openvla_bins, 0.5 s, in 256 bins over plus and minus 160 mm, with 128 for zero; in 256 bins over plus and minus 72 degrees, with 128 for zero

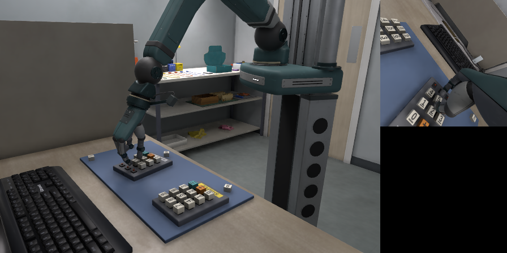R -152 85 776, 10 87 49, -66 43 -61, 9, tips 15 30 124, 16 64 126, 6 44 67. Camera 365, 0 -95 -30

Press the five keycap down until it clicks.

129 121 127 128 128 128 28 128 130 128 128 128 128 128 128 130
